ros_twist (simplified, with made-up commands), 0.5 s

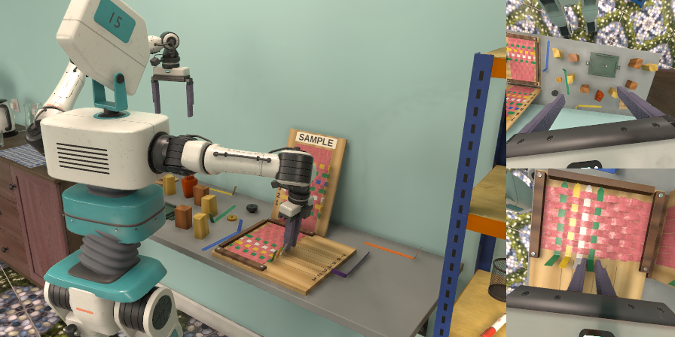R 327 -455 47, 4 15 -99, 96 -28 0, 21. L 504 65 407, 0 0 -100, 0 100 0, 128. Base. Camera -1012 -879 816, 87 36 -34, 38 -93 -1

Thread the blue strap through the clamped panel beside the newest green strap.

right_twist: {linear: {x: 0.054, y: 0.109, z: 0.080}, angular: {x: -0.06, y: 0.00, z: 0.78}}
right_gripper: {position: 0.021}
left_twist: {linear: {x: 0.000, y: 0.000, z: 0.000}, angular: {x: 0.00, y: 0.00, z: 0.00}}
left_gripper: {position: 0.128}
cmd_vel: {linear: {x: 0.000, y: 0.000}, angular: {z: 0.000}}
